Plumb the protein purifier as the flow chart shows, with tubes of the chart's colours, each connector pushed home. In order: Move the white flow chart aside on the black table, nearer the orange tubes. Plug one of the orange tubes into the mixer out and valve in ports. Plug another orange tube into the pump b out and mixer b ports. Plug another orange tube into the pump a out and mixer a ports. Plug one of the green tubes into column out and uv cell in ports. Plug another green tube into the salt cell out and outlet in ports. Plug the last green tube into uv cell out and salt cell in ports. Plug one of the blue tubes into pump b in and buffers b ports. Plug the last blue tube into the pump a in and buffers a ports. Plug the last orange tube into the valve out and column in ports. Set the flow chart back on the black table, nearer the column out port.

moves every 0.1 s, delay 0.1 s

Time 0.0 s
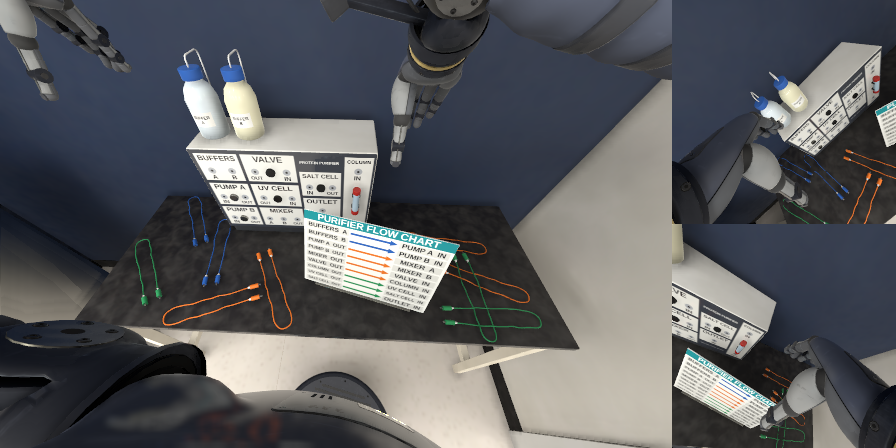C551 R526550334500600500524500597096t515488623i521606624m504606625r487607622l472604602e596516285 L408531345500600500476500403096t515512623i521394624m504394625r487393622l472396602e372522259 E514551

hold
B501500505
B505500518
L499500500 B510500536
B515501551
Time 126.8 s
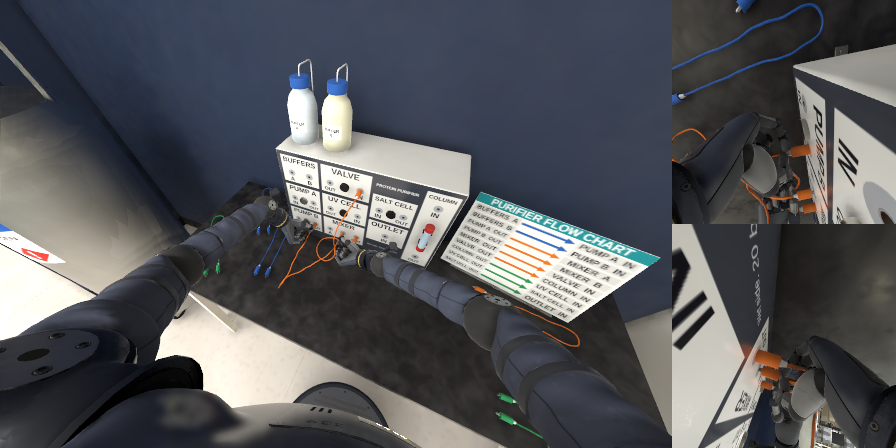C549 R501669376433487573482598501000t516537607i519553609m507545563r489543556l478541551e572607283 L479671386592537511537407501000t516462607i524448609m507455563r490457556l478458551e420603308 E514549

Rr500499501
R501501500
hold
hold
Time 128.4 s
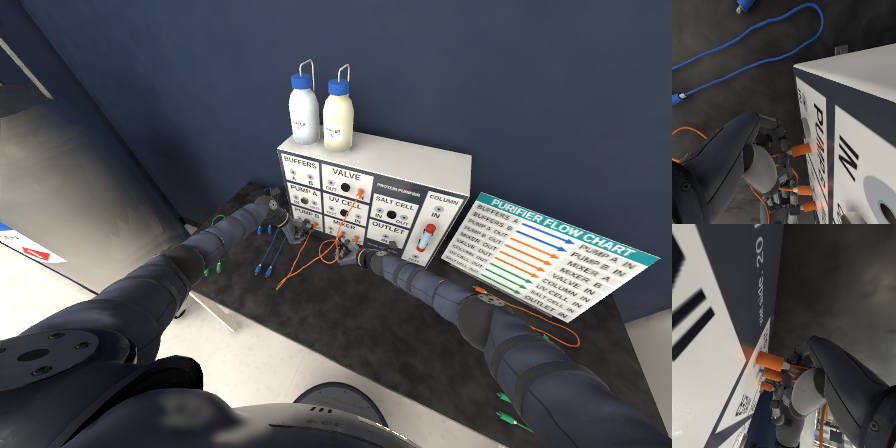C549 R501669376433487573481598501000t517543604i519553610m507545563r490543556l478541551e571608283 L479670386592537511537407501000t517462606i524448609m507455563r490457556l478458551e420604308 E514549

R503499501t501499501i501493496m500500502r500499502l501500502 L501500503
Rt501501500i502493495m500500503 L501500504
Rt501502500
R501500503i501492495 L501499503
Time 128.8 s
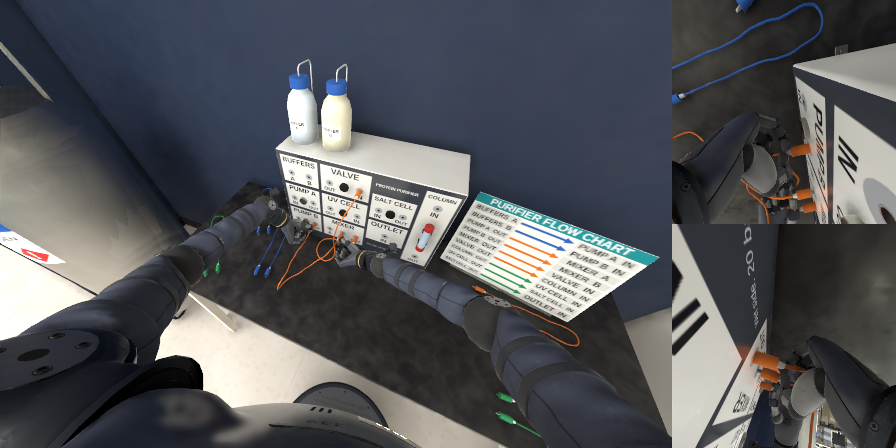C549 R501669376433487573482598501000t518541604i521552609m507545565r490542558l479541553e572608283 L479670386592537511537407501000t516461606i524448609m507455563r490457556l478458551e420604308 E514549

Ri500493495
Rt500501500i500495497
R503500502m499499501r500500501l500499501 L502499503
R503500503
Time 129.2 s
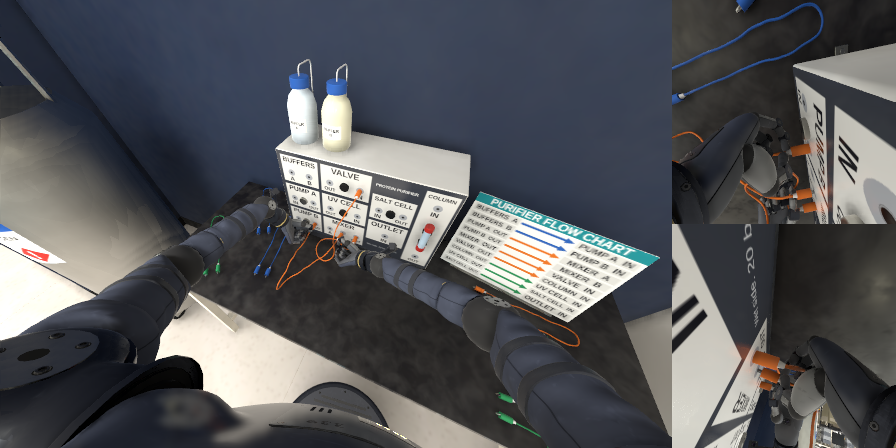C549 R501669376433487573482598501000t517541605i519551608m507544566r490542558l478541553e572608283 L479670386592537511537407501000t516461606i524448609m507455563r490457556l478458551e420604308 E514549

R506500506t501502499i501495496m500500501r500500501
R510500509t501503499i501494496
R511500509t501502500i501495497
R510500508
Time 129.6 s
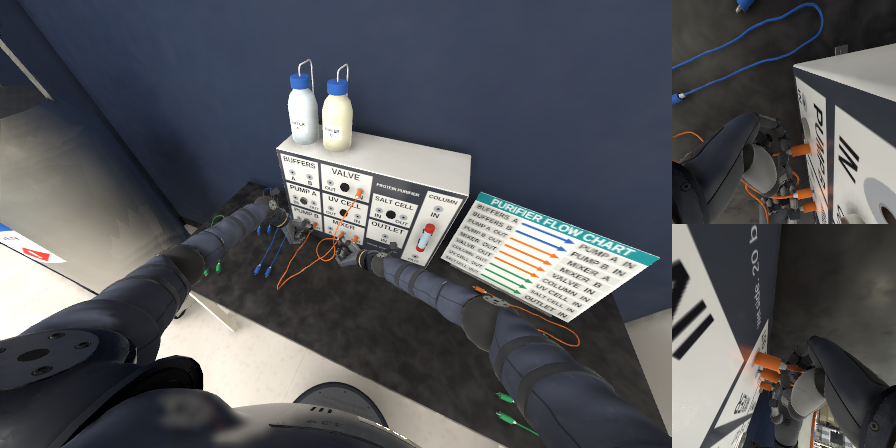C549 R502669376433487573482598501000t518541605i519551608m507544567r490542559l478540554e572608283 L479670386592537511537407500000t517461606i524448610m507455563r490457556l478458551e420604308 E514549

Rm500500501
Rr500500501l501500501
hold
R510500510
R514501516
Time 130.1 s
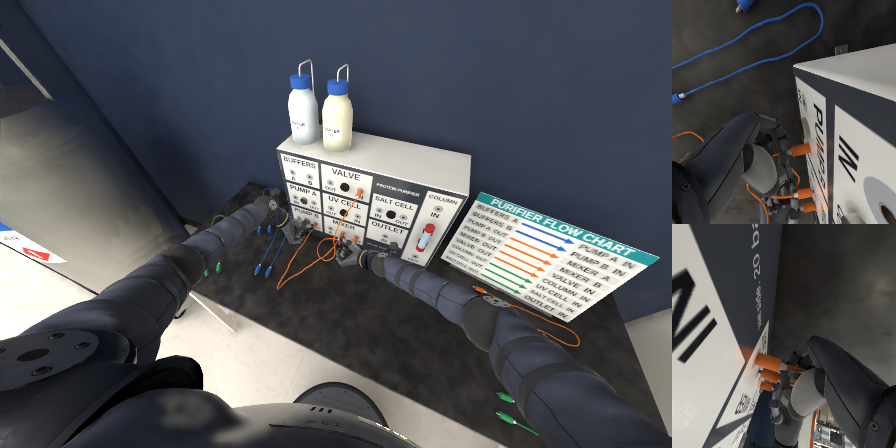C549 R502669376433487573481598501000t518541605i519551608m507544568r490542560l479540555e572608283 L479670386592537511537407500000t517461606i524448610m507455563r490457556l478458551e420604308 E514549

R517501522
R519500524
R517498523
R518498523i501493497
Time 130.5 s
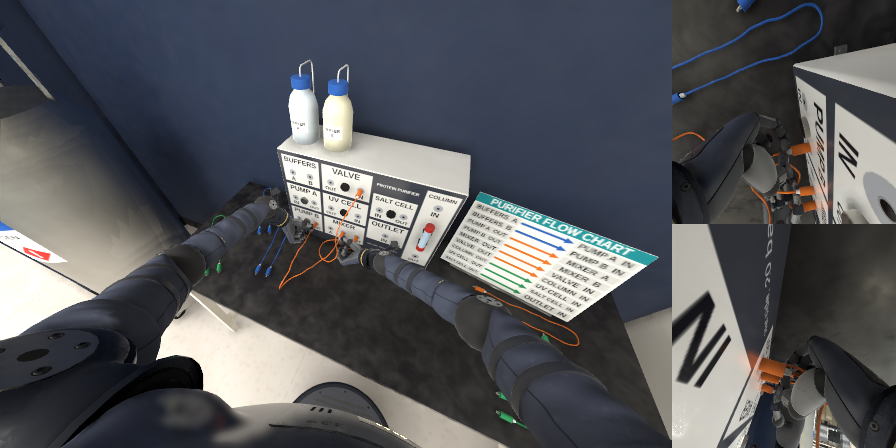C549 R503670379432486572481598500000t518542604i519552608m507544568r490542560l479540555e568608285 L480670387592536511537407500000t517461606i524447610m507455563r490457556l478458551e421604310 E514549

R517498522t500502500m500500499r500500499l500500499
R516498519t501503499i502492496m500500498r500500498
R512498513 Li497510493
R506498504t501504499i502491495m500500498r500501498l500501498
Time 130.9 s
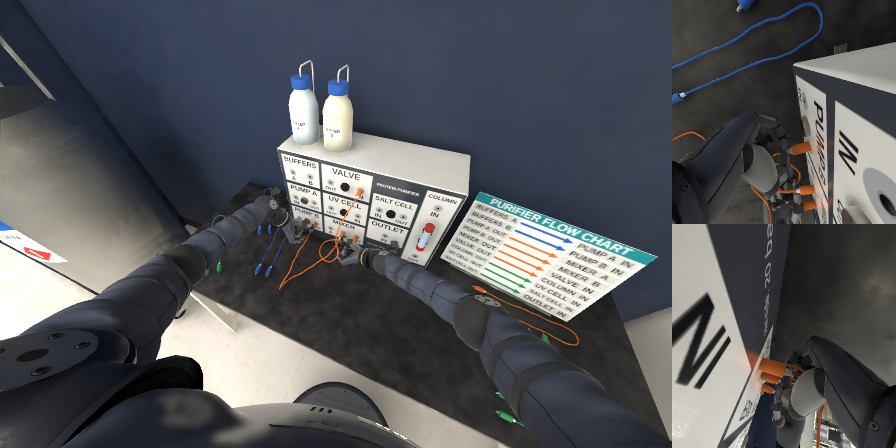C549 R503670379432486572481598500000t518542603i521552608m507544567r490542559l478540554e570608284 L480670387593536511536407500000t517461606i524447610m507455563r490457556l478458551e421604310 E514549

R502498499
R492500491i499494496m500500498r500501498l500501498 Li502510493
R496499495t501503499i501495498
hold
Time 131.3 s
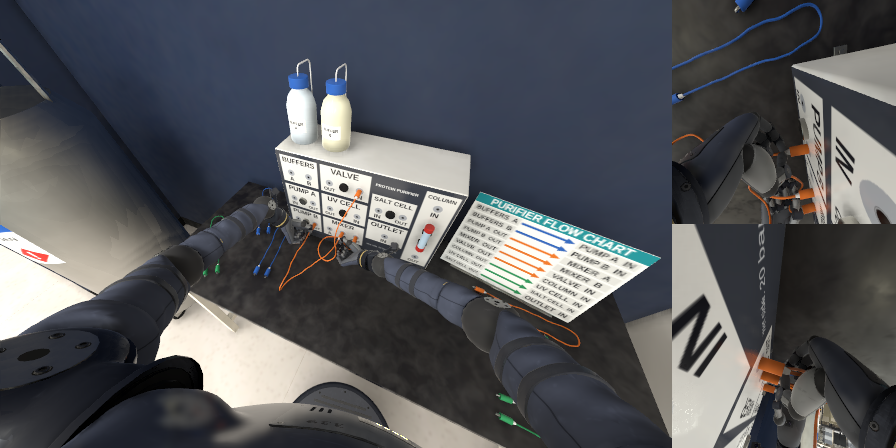C549 R502670376434487574482598501000t517541605i519550607m507545564r490543557l478541552e572608282 L479670386592537511537407500000t515461605i520448609m507455563r490457556l478458551e419604308 E514549

Ri501495497l501500500
Rt501505498i501494496m500500501r500500501
Ri502493496
Rt501506497i502493495m499500500r499500500
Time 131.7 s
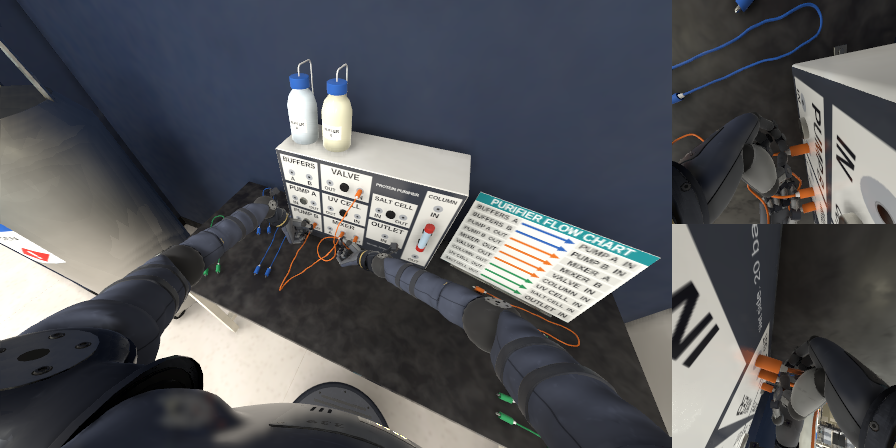C549 R502670376433487573482598501000t517540605i519550608m507545564r490543557l479541552e572608282 L479670386592537511537407500000t516461605i521448609m507455563r490457556l478458551e420604308 E514549

Rt501507497i502492495m500500499 E486501
Rr500500499 E458504
Rm500500499l500500499 E426507
L500500502 E404509
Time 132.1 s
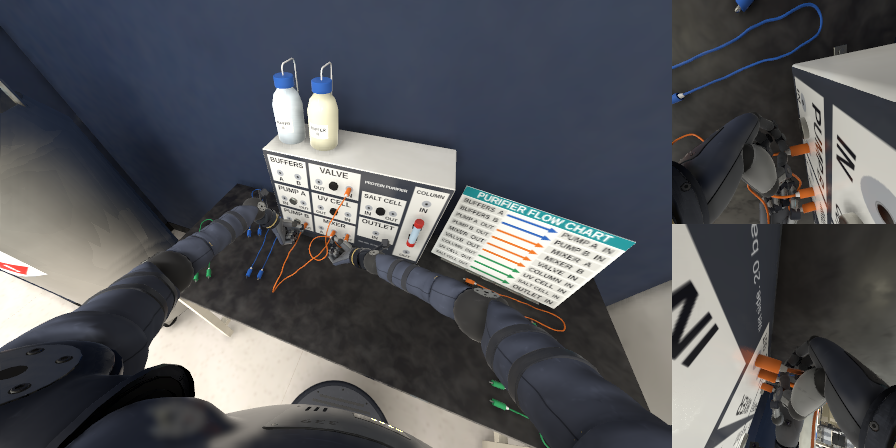C550 R482669375424487564482598499000t517540605i519550608m507545564r490543557l479541551e564608292 L458670382590537523536407505000t516461605i521448609m507455563r490457556l478458551e410603296 E506550

Rr500501499 E401509
E420507
hold
hold
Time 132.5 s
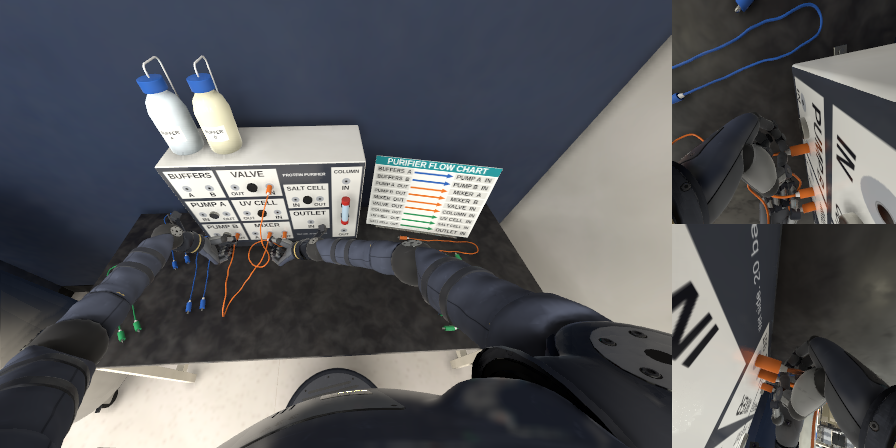C552 R432669359406487533483598492000t517540605i519550608m506545563r490543556l478541551e538607310 L407669357576537554532407518000t516461605i521448609m507455563r490457556l478458551e392603260 E485552

hold
hold
hold
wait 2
R500500500t501506497i501494495 Lt503494498i500509494
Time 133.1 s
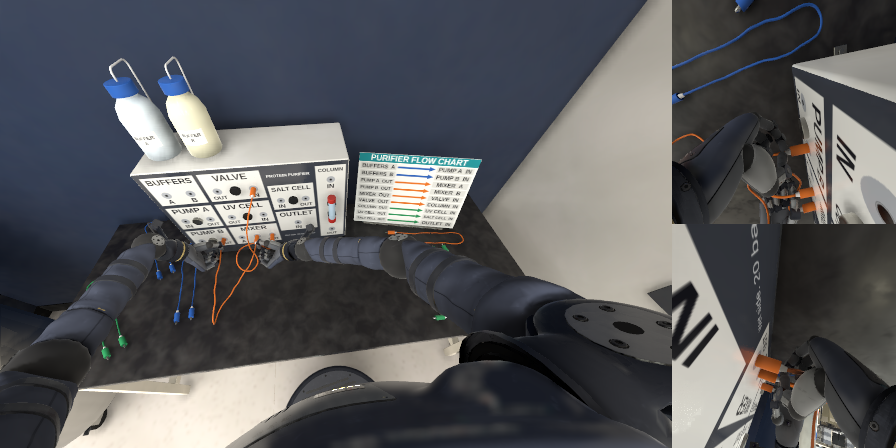C552 R429669357406487530484598492000t517540605i519550608m506545563r490543556l478541551e536607311 L404669354575537556532407519000t516461605i521448609m507455563r490457556l478458551e392603257 E484552

R501500500t501498500i500503498m500500502r500499502l501499502 L498500501t502502501i499501496m500501503r500502502l501502502
R502501500t500488502i498515500m500500506r500499505l501498505 Lt501512502i498489499m500500506r500501504l501502506
R503501500t499482501i495521500m500498509r500498505l501498508 L496499500t501517502i498481499m500502508r500502508
R507501498t499484502i497517501m500499508 L491497495t501516502i497481500m500501508r500501505l500501504
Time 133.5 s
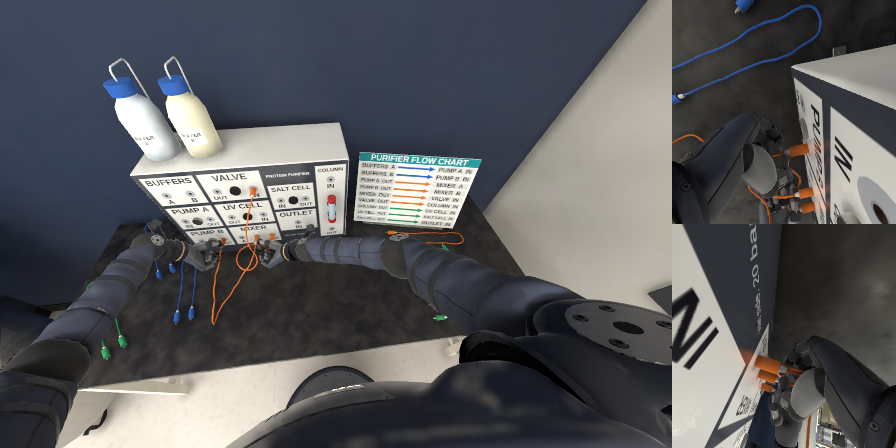C552 R430669357406487530484598492008t517530607i519563608m506544569r490542561l479539556e537607311 L403669354574536556532407518009t517471607i519438608m507456569r490459561l478460556e391602256 E484552

R512501494i498509500m500500505r500500502 L486493489t500508501i498490500r500500502
R515500486t500497500r500500502l500500502 L486483482500501498500t500502499r500500502l500500502
R516497480m500500501 L491471477502501496500
R519493479r500500502 L500459474503502495500
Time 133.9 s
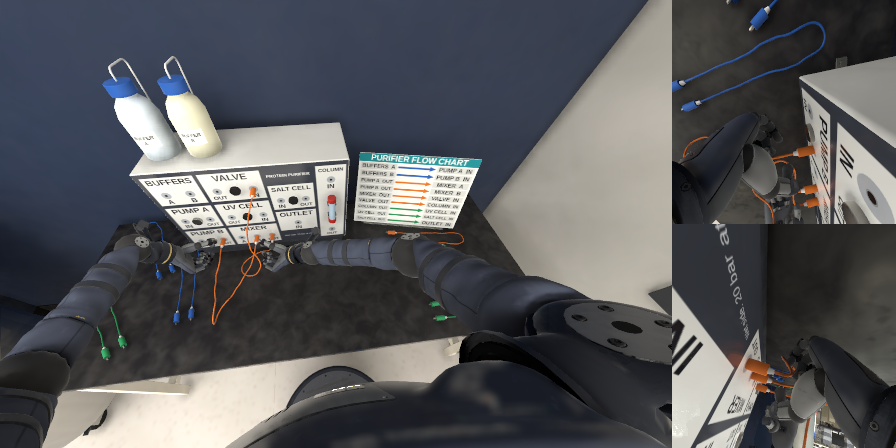C552 R435669352406487530484598492021t517522607i517572608m506544574r490541563l479539560e546608312 L398662347576534556529406517021t517478607i517428608m507457574r490459564l478460558e385600248 E484552

R524489482 L509451472503502494500r500500502l501500501
R531487490r500500502 L514447472503502494500
R538487498r500499501 L516446472502502495500e478477465
R543487502498501501500 L517446472502502497500
